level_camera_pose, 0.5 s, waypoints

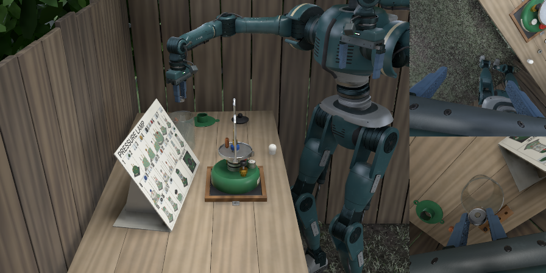R -124 666 1668, 0 100 1, -51 1 -86, 32. L 428 433 1251, 0 100 0, -55 0 84, 110. Base. Camera 881, -2 45 89, 100 4 0
R469667667500600501449501414032 L607608563500600500445500584110 B500500500

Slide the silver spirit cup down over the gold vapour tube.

R487653624500600500442500418022
